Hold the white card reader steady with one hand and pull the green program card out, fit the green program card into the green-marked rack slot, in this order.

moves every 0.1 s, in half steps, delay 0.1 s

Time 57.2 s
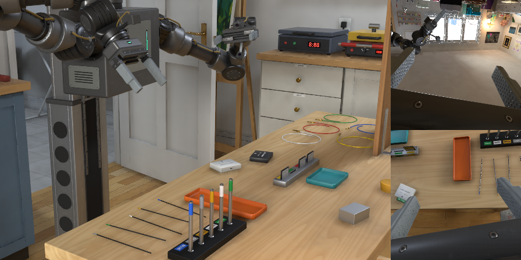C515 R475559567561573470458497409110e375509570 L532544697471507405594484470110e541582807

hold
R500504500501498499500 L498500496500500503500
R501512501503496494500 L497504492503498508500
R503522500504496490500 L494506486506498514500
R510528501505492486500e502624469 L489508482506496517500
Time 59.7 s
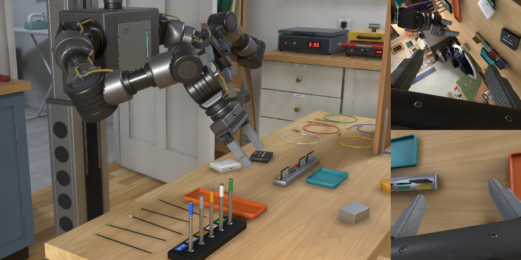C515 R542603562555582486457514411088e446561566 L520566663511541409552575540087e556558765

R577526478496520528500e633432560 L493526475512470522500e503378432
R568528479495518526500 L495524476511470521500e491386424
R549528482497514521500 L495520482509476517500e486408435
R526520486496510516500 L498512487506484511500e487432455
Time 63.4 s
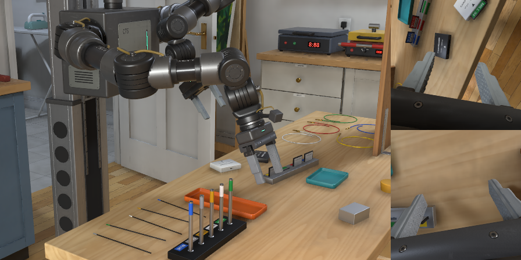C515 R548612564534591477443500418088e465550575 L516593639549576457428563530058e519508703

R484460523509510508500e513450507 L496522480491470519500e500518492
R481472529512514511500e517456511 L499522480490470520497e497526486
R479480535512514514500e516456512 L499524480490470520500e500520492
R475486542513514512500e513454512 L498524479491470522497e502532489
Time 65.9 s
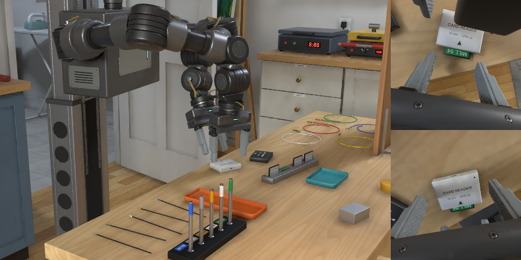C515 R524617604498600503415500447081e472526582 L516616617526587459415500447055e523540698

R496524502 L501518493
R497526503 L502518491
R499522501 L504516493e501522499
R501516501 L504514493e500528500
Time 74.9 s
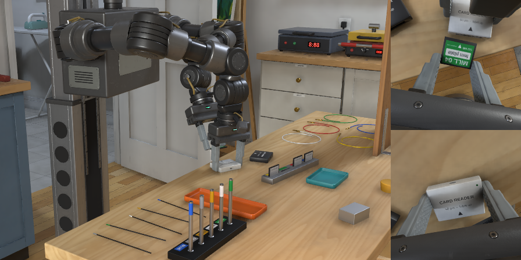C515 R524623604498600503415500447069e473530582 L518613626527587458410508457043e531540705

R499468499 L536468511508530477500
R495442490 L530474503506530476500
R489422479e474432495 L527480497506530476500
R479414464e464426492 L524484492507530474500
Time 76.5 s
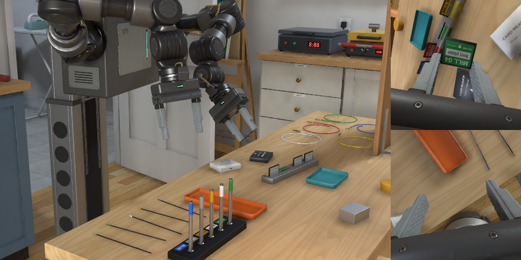C515 R491587557518596477415503447082e420509563 L540602614552565445442574534043e527527703

R470488467493500496500 L526498478511520467500e503536497
R487496485 L526498478511518467500e501538499
L526498478511518467500e501536499
R500500500 L525498476511518467500e498528496
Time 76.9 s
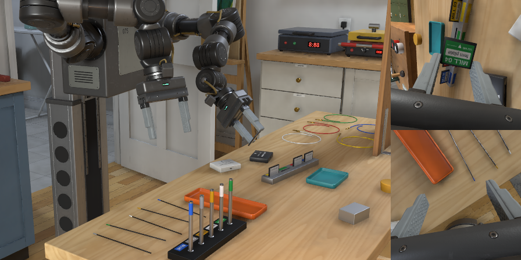C515 R487585552520595475415503447082e414511562 L546602609559557443466581547043e527535702

L523498478514518467500e498528496
L522498479514518467500e500526497
L522498479514518467500e499526501
L522500479516516468500e496524496
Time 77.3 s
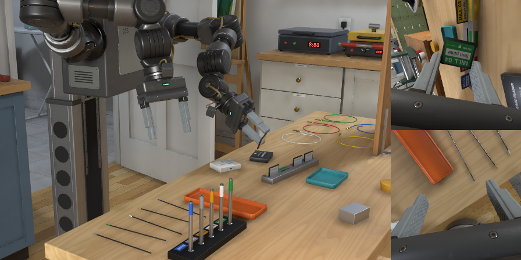C515 R487585552520595474415503447082e414510562 L551601605564549441492581558043e527540701

L520500481517516467500e497526497
L519500482519516468500e498522496
L519500482519516468500e498520496
L516500482519516468500e497516494
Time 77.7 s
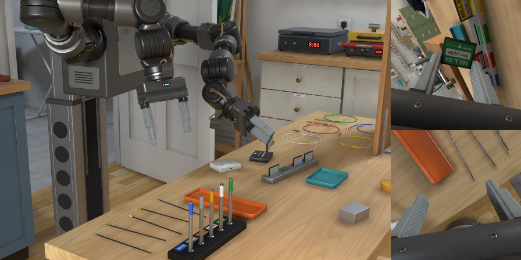C515 R487585552520595474415503447082e414510562 L555601601568542440517571568043e526545700

L515504484520516469500e496518496
L516502485520514469500e496518496
L516502485521514471500e493518496
L515504487523516469500e493514496
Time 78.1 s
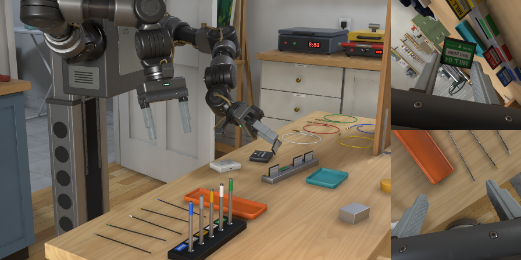C515 R487585552520595474415503447082e414510562 L558602597570536438538555575043e524548699

L515504487523516469500e496518499
L512504487523516469500e496520499
L511506488523516472500e494520497
L509504490524516474500e497512500
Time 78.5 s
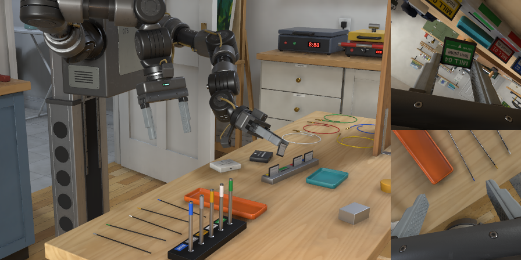C515 R487585552520595474415503447082e414510562 L561603595570532436555532577043e523552699

L509506490524514474500e494514497
L510506493524514474500e496512499
L507508493525514476500e497510500
R500498500 L507504495519512482500e499504499
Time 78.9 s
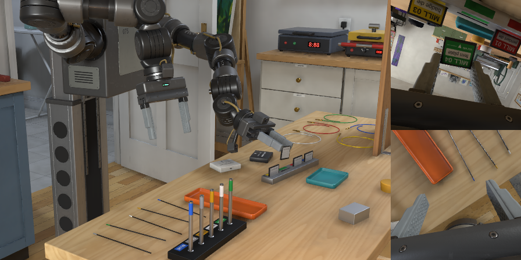C515 R487585552520595474415503447082e414510562 L563605593569531435567507574043e522554698

L503504497511508488500e499504499
hold
hold
hold
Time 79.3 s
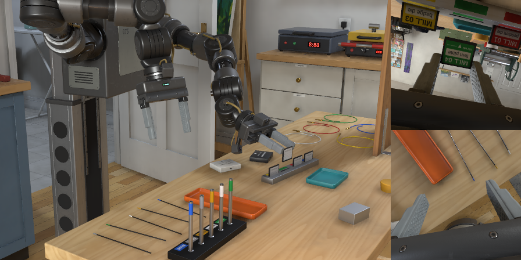C515 R487585552520595474415503447082e414510562 L563605592568531434569500572043e522555698

hold
L499504501e503506506
L499508501e505514510
L499512504e503514506
L500512503e503514508
L499510501500502500500e505514507
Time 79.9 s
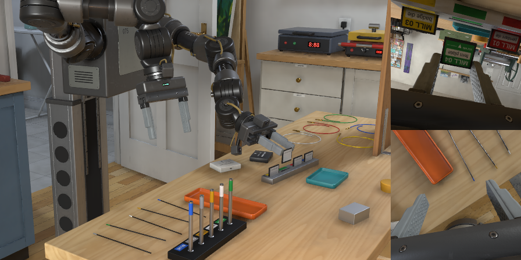C515 R487585552520595474415503447082e414510562 L563607593568531434569500572043e523557699

L499510501e503516506
L499510501e502514504
L500510503e500514503
L500510503
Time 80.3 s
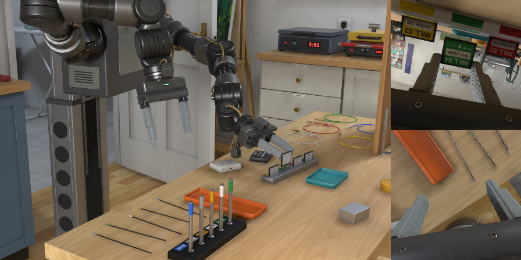C515 R487585552520595474415503447082e414510562 L563609593568531433570500571043e523561700

L500510500
L500512500
L500510500
L499510501
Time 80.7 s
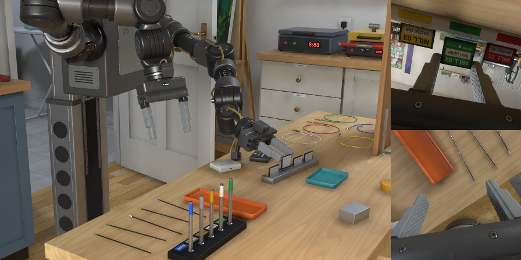C515 R487585552520595474415503447082e414510562 L563611593568531433570500571043e522562700

L499510501
L499510501
L500510500
L499510499
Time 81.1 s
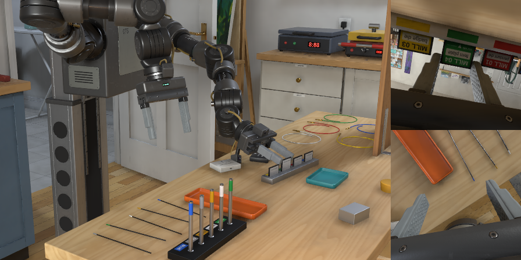C515 R487585552520595474415503447082e414510562 L563613593568531433570500571043e521564700

L500508500e497514500
L500506500e500516506
L501506501e500512506
Le499506501
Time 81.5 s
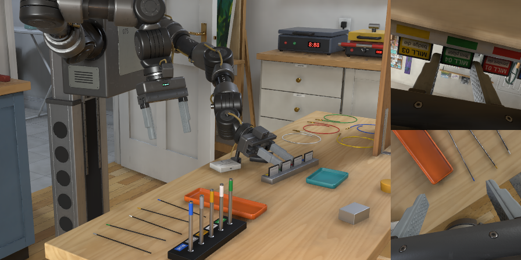C515 R487585552520595474415503447082e414510562 L563615593568531433570500571043e521566700

hold
hold
L500500500500500500500
hold
hold
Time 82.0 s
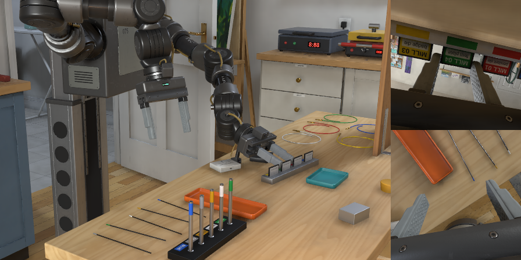C515 R487585552520595474415503447082e414510562 L563615593568530433570500571043e521566700

hold
L500500500500500500509
hold
L500500500500500500510
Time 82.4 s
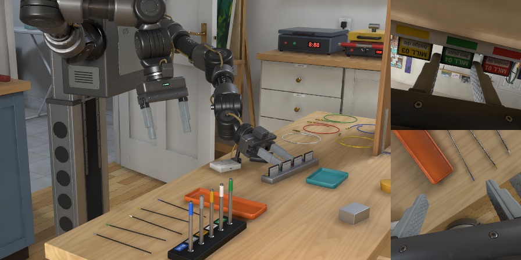C515 R487585552520595474415503447082e414510562 L563615593568530433570500571043e521566700

L500500500500500500503
hold
hold
hold
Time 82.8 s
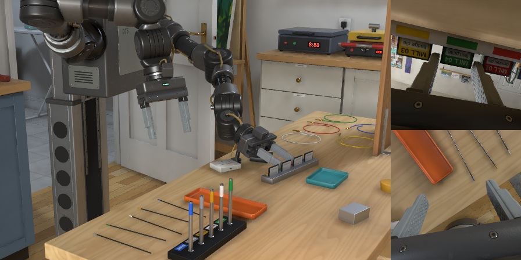C515 R487585552520595474415503447082e414510562 L563615593568530433570500571046e521566700

L497498503
L493496507501500501500
L491490513
L487482518500500500521
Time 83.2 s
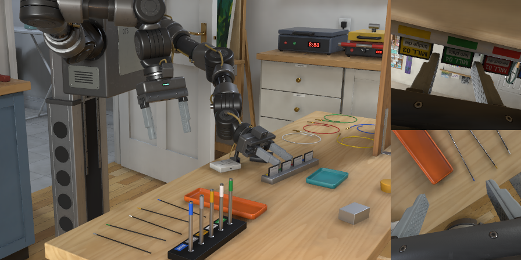C515 R487585552520595474415503447082e414510562 L562614594568531433570500571046e523565701

L481470523500508500500
L477454528500516500540
L484440535500522500539
L490430537500522500500
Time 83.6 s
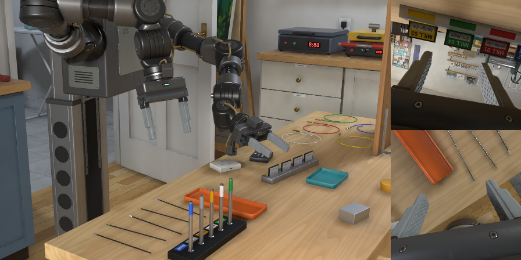C515 R487585552520595474415503447082e414510562 L558606599562531427576500565080e533557709

L497422538500522500500
L503418535500520500500
L508430529500514500500
L508454521500510500500
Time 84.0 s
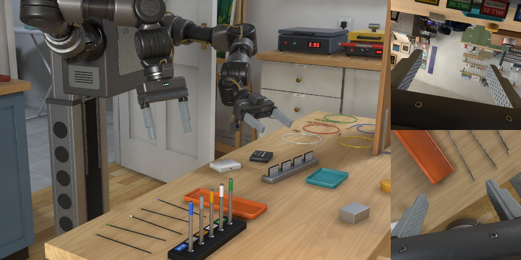C515 R487585552520595474415503447082e414510562 L558590607552531420584500554090e543544721

L505476510
L503490503
hold
L500498500
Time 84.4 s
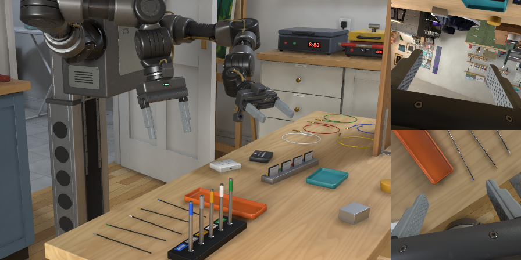C515 R487585552520595474415503447082e414510562 L558587608550531419585500552090e545542723

hold
hold
hold
hold
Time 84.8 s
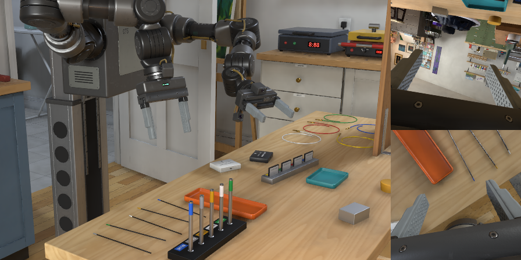C515 R487585552520595474415503447082e414510562 L558587608550531419585500552090e545542723

hold
hold
hold
hold
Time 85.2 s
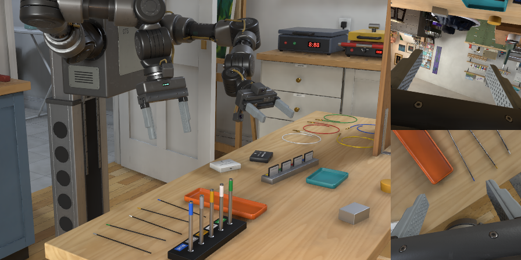C515 R487585552520595474415503447082e414510562 L558587608550531419585500552090e545542723

done
